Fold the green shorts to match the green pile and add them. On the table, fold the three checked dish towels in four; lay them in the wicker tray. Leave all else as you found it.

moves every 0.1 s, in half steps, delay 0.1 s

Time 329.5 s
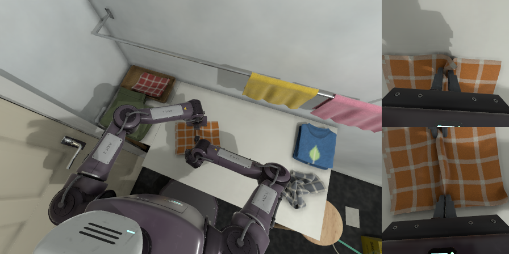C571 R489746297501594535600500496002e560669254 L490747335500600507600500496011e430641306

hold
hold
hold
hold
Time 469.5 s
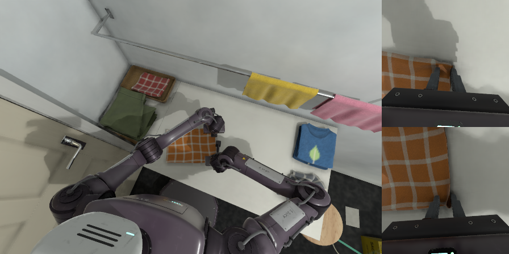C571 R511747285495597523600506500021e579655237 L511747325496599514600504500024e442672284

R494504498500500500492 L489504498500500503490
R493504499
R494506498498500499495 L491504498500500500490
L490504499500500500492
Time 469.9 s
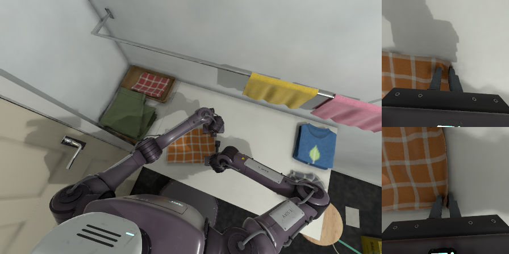C571 R511747285495597523600505500011e579655237 L511747325495599514600505500015e441673284

R493506496499500502494 L489504498
R493506496499500502495
R491506495 L491504498500500500493
L490504499
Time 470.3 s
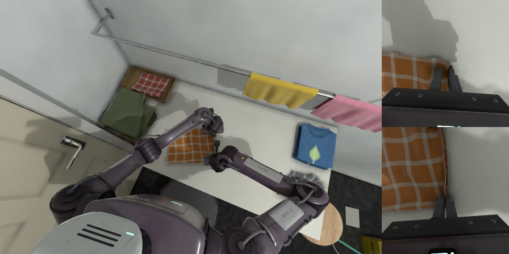C571 R510747285495597523600506499004e579656238 L510747325496599514600505500009e440674284

R491506495 L491504498
L491504498500500503495
hold
L493504499500500500500
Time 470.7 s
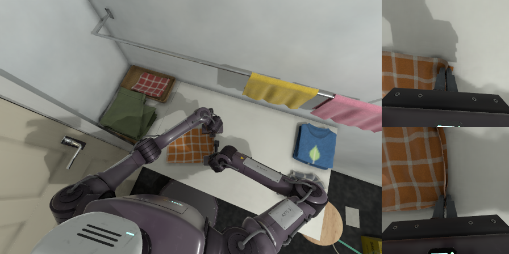C571 R510747285495597523600506499004e578656238 L509747325495599514600505500002e440674284

hold
hold
hold
L493496499500500500514
L493490499
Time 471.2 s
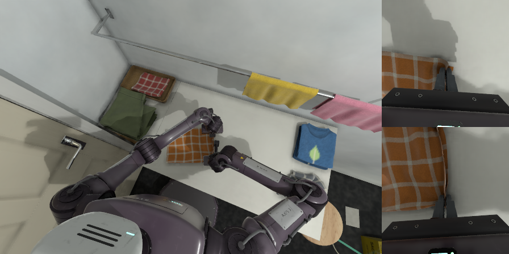C571 R510747285495597523600506499004e578656238 L509747325496599514600504500002e440674284

L491490498501500498500
L490494496500500497526
L489498498
L489498498
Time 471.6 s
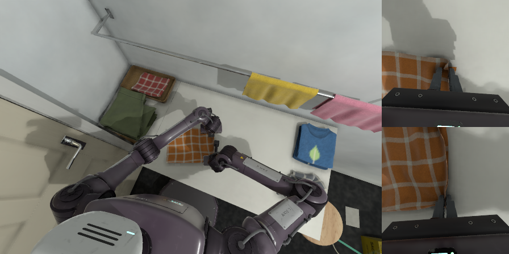C571 R510747285495597523600506499004e578656238 L508746325497599514600503500022e438675284

hold
hold
L498504499
L498508499
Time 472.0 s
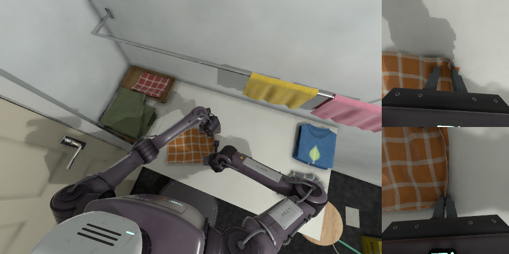C571 R510747285495597523600506499004e578656238 L506746325497599514600503500028e437676284

hold
hold
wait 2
L496502499
L496506499501500498494
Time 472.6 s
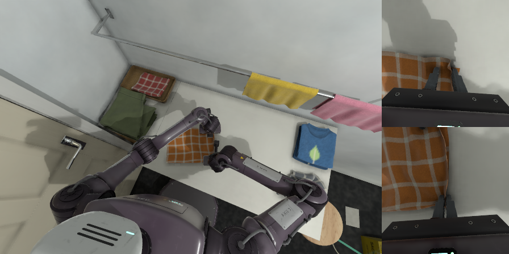C571 R510747285495597523600506499004e578656238 L507747325497599514600503500028e437676284

hold
L496506499499500502490
R495506496 L496506499499500502490
L496506499500500503496
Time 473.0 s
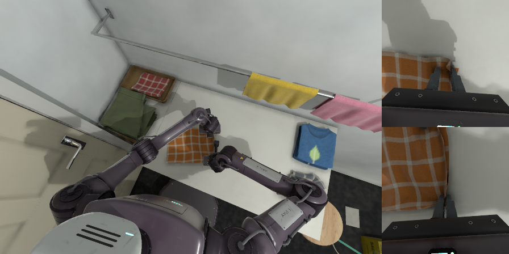C571 R509747285495597523600506499004e578656238 L507747325497599514600503500019e437676284

hold
L494506498500500503491
L493506499500500503491
hold
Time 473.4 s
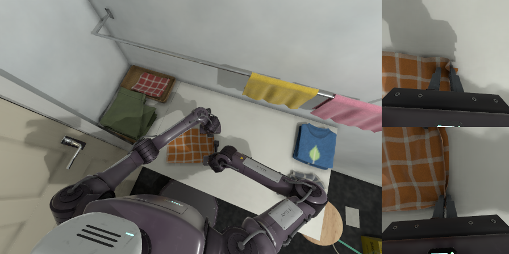C571 R509747285495597523600506499004e578656238 L507747325496599514600504500018e437676284

L491506498500500503497
hold
L493506499500500503497
hold
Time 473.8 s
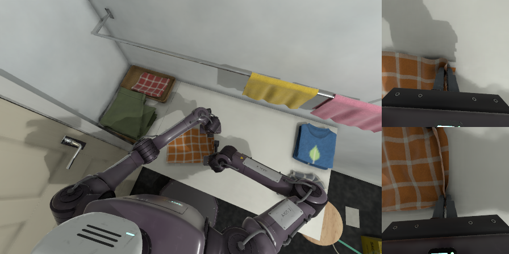C571 R509747285495597523600506499004e578656238 L507747325496599514600504500006e438675284

hold
L493506499
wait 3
R495500496498498499507 L493498499500500503509
R495494496498498499517 L493492499500500503518
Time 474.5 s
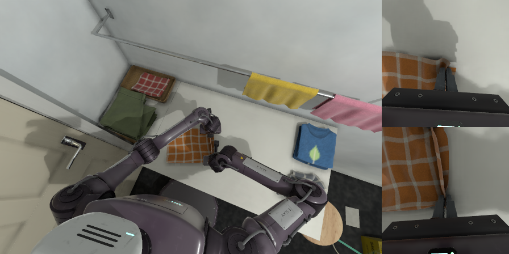C571 R509747285495597523600506499004e578656238 L506747325495599514600505500002e438675284

R497494497500500500500 L496492499500500500500
R497494497500500500527 L497492497500500500527
R497494497500500500500 L497494497
R498490499500500500511 L500490497501500498518
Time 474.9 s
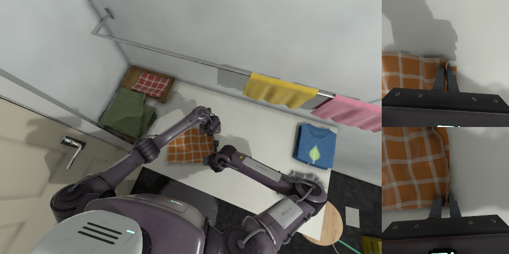C571 R509746285495597522600505500022e578656239 L506746325494599514600506500013e438675284

R501478498 L501478498
R503466500 L503466497
R501474498 L503474497
Le508472518
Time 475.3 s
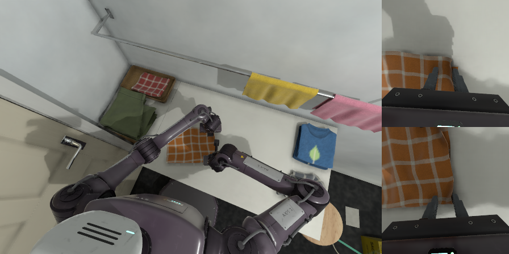C571 R510742285495597522600505500033e579654239 L507742325495599514600506500031e439674284

Le506460529
Le506460529
Le507464525
Le509462524
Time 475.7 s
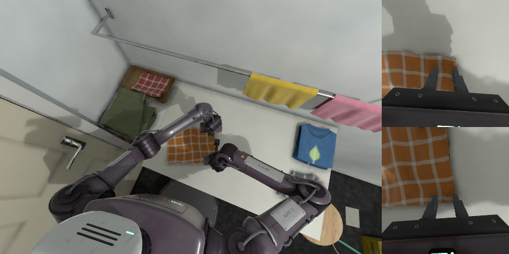C571 R510741285495597522600505500033e579654239 L507741325494599514600506500031e440668288

Le508462521
Le508464518
L497498497e510464516
Le512464513
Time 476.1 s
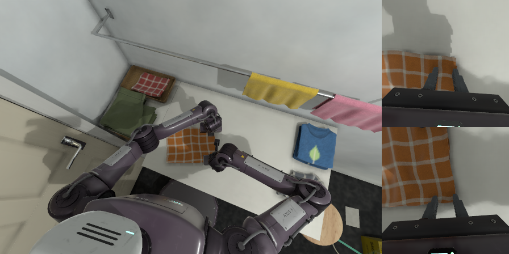C571 R510741285495597522600505500033e579654239 L507741325494599514600506500031e441661293

R498498499 Le514464512
Le512464511
Le515464508
Le516462506
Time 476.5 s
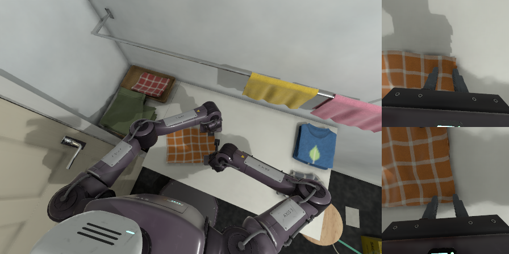C571 R510741285495597522600505500033e579654238 L507741325494599514600506500031e442653297

Le517460504
R498496499500500500503 L497496497500500500503e520464501
R500480500 L498478499e511472502
R501464498500500500506 L500462497500500500506e505478504
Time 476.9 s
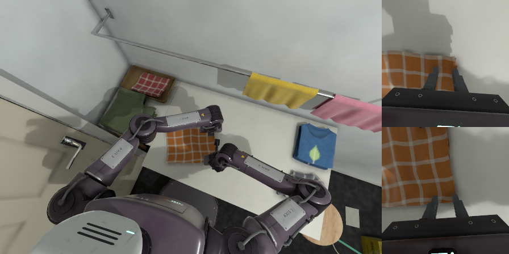C571 R510741285495597522600505500033e579654238 L507741325494599514600506500031e445644298

R497468497501500498500 L494466498496500499500e496480507
R489482498503498497504 L487476499494500498505e488486511
R475490502 L476484503493500496500e476496516
R462492501500498497504 L467486508493500496504
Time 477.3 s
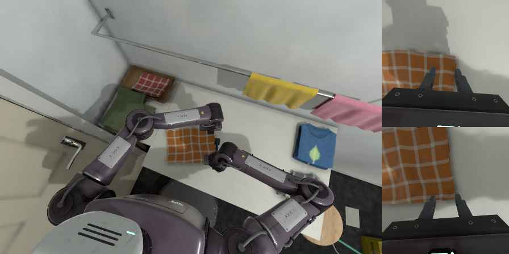C571 R510735285495597523600505501043e579652240 L506734325495599512600505500042e443640300

R450494499501498496500 L451490510491500498500
R439494500503498497504e457510558 L443490511493500496504
R428494501503498497500e446498575 L434492514493500496500
R418494500503496497504e429486587 L426492518493500496505
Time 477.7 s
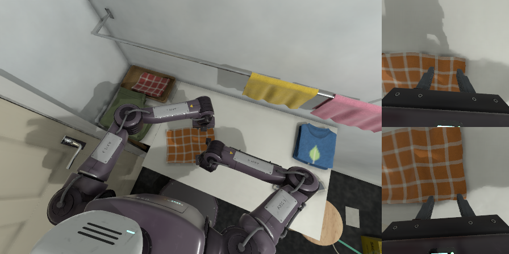C571 R499733285496597524600503502051e572654250 L497732327497600506600503500050e431639306

R409496501e411472593 L416494520493500496500
R409498501500498497500e401462589 L413496520491500498500
R440498498500498497500e431474554 L443498514
R479498497
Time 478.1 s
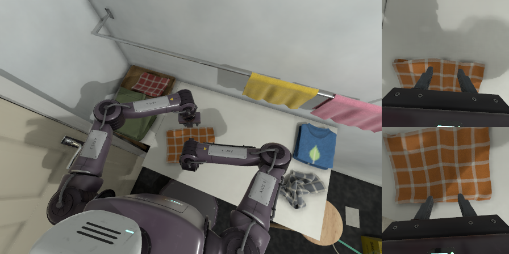C571 R480733286498597525600501504055e553649270 L480731332500600500600500499055e414637310

R501498496 L501498496
hold
hold
hold
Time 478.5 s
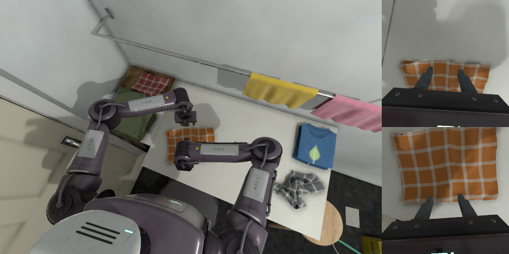C571 R478733286498597525600500505055e550648272 L477731333500600500600500499055e412637310

hold
L497500500
R498500499
hold
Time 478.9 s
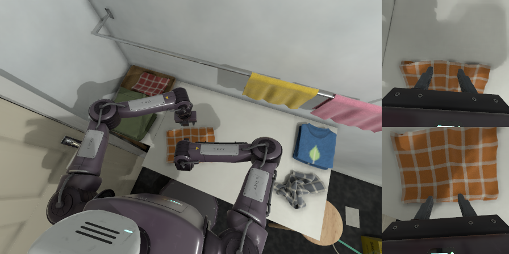C571 R478733286498597525600501505055e550648272 L477731333500600500600500499055e412637310

hold
L500498497
R501508498500500500497
R506530500
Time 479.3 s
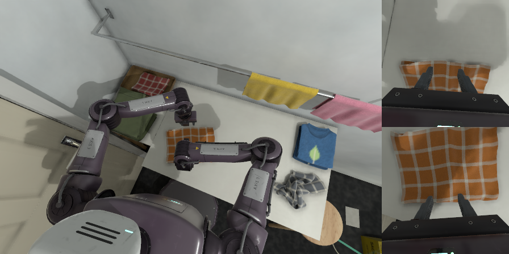C571 R478733286498597525600501505055e550648272 L477731333500600500600500499055e412637310

R510544501
R510542501
R506536500503500500496
R501528498
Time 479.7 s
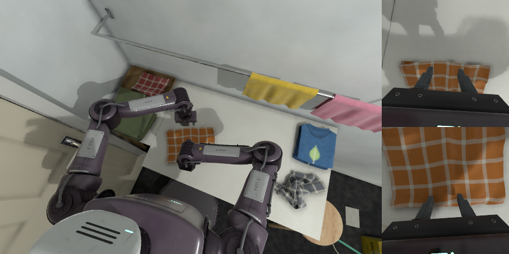C571 R480742287498597525600500505048e551652270 L477731333500600500600500499055e412637310

R500520497500500500500
R501514498
R501510498
R498504499e499496502
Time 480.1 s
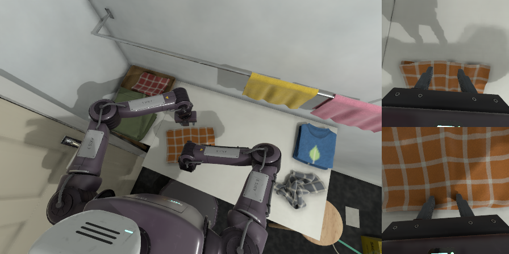C571 R480747287499597525600500505048e552655269 L477731333500600500600500499055e412637310

Re499494504
hold
hold
R500502497
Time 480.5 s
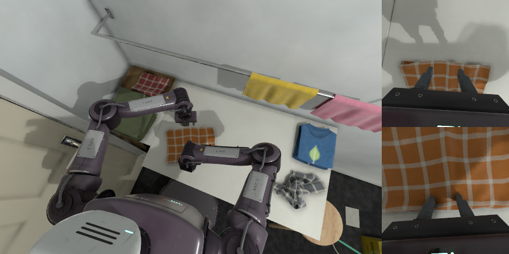C571 R480747287498597525600500505048e551654269 L477731333500600500600500499055e412637310

R500504497500500500490
R500504497500500500490
R500504497500500500490
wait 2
R500504497500500500503
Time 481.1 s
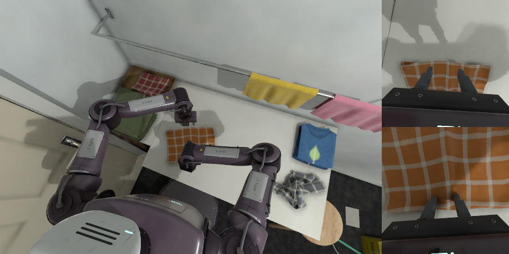C571 R480747287499597526600500505039e551654269 L477731333500600500600500499055e412637310

R500504497500500500494
hold
hold
R500504497500500500490
hold
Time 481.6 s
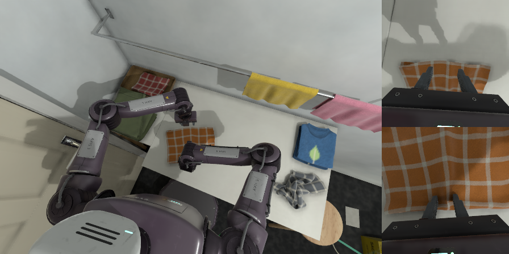C571 R480747287498597526600500505032e551654269 L477731333500600500600500499055e412637310

R500504497500500500503
R500504497500500500493
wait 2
R500504497499500502504
R500504497497500500490
R500504497500500500500
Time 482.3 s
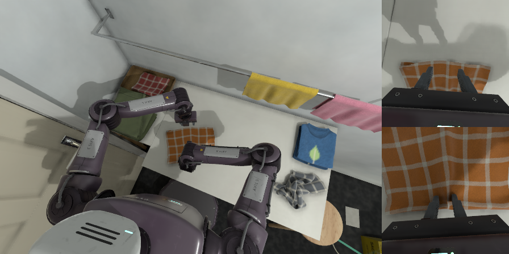C571 R480747287498597526600501505026e552654269 L477731333500600500600500499055e412637310

hold
hold
hold
R500504497500500500493
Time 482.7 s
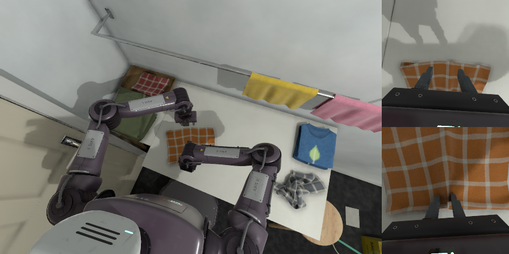C571 R480747287498597526600500505025e551654269 L477731333500600500600500499055e412637310

hold
hold
hold
R500504497498500499492
hold
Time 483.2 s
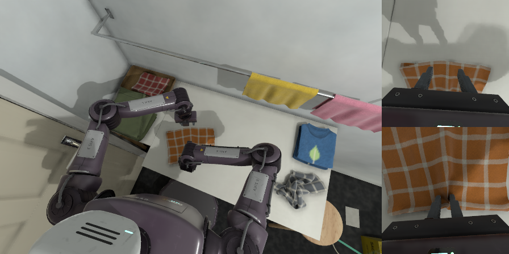C571 R480747287498597526600500505013e552654269 L477731333500600500600500499055e412637310

hold
R500504497
R500504497500500500496
hold
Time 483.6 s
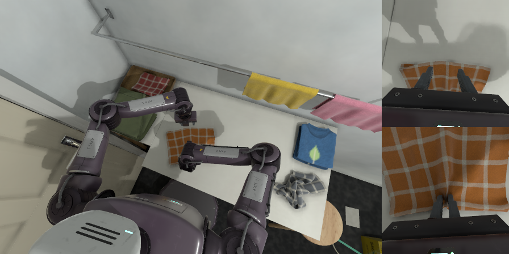C571 R479747287499597525600500505007e551654269 L477731333500600500600500499055e412637310

hold
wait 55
R500496497
R501488496500498500500
R500486494500496500495
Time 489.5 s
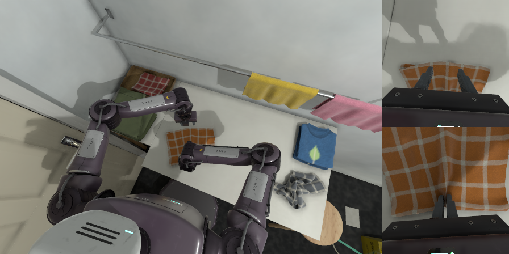C571 R480746286498597525600500505006e551654269 L477731333500600500600500499055e412637310

R498488493500496500500
R498492490
R499496486
R500498479
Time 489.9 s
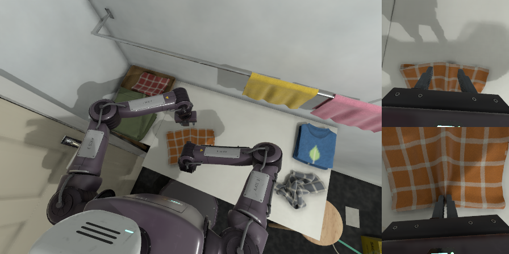C571 R480744285498597525600500507002e552653269 L477731333500600500600500499055e412637310

R501500474
hold
R498498493
hold
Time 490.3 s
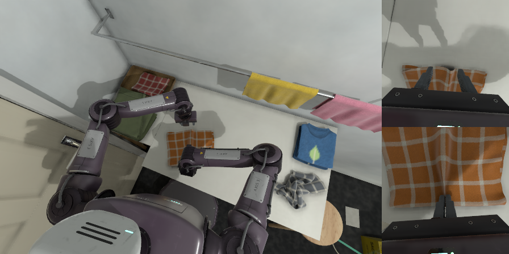C571 R480744281498597525600500508002e552654269 L477731333500600500600500499055e412637310

hold
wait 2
R501500498
R503500497
hold
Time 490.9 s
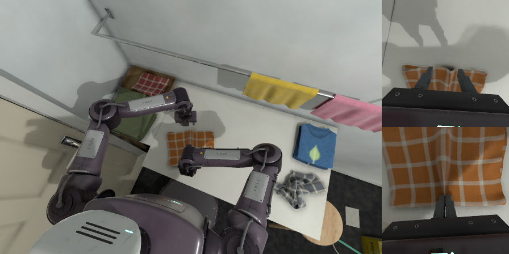C571 R480744281498597525600500508002e552654269 L477731333500600500600500499055e412637310

hold
hold
L498516475498498499500
L498534451496498499500
L498540448494498500500
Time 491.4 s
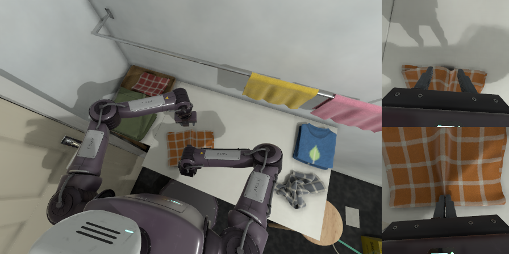C571 R480744281498597525600500508002e552654268 L477733331500600499600500500055e411638310

L499536459494498500500
L498532475496498499500
L499530489497498500500
L500528494
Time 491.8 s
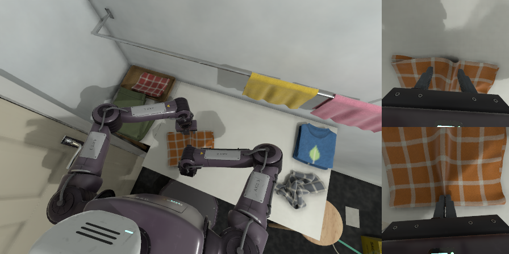C571 R480744281498597525600500508002e552654268 L477741322500600495600500501055e411644309

L500522497
L500516497
L500512497
hold
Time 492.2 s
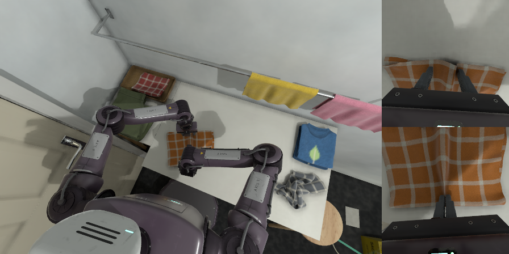C571 R480744281498597525600500508002e552654268 L477746322500600494600500502055e412647308

L498500499
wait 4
L500498497
hold
L501500498
hold
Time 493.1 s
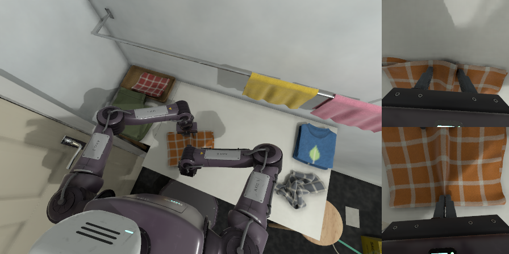C571 R480744281498597525600500508002e552654268 L477747322500600495600500502055e412647308

hold
L500502497
L500506497500500500490
L500504497500500500490
L500504497500500500490
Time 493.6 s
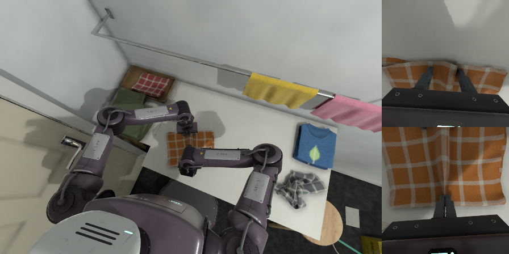C571 R480744281498597525600500508002e552654268 L477747322500600495600500502055e413647308

hold
L497504497500500500503
hold
hold
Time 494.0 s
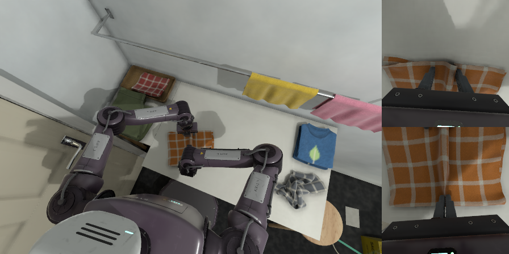C571 R480744281498597525600500508002e552654268 L477747322500600495600500502045e412647308

L497504497499500502494
hold
L497504497500500500490
L497504497500500500490
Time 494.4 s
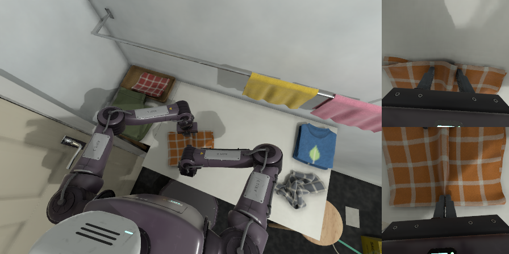C571 R480744281498597525600500508002e552654268 L477747322500600495600500502048e413647308

hold
hold
L498504496500500500492
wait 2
L497504497
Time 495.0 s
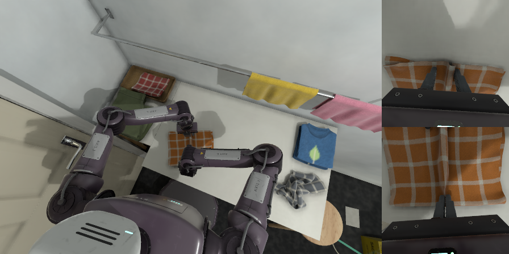C571 R480744281498597525600500508002e552654268 L477747322500600495600500502033e412647308

L497504497499500502492
hold
hold
L497504497500500500492
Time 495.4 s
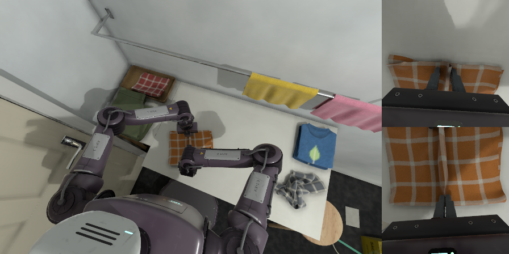C571 R480744281498597525600500508002e552654268 L477747322500600495600500502024e413647308

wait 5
L497504497500500500494
hold
L497504497499500502494
hold
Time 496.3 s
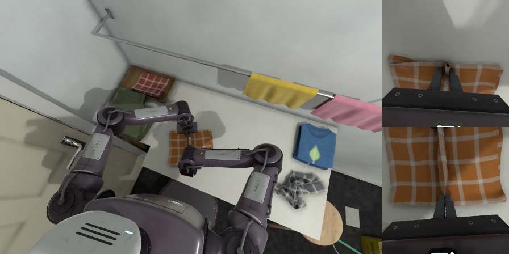C571 R480744281498597525600500508002e552654268 L477747322501600495600500502016e412647308

L497504497500500500494
hold
L494504498500500500503
hold
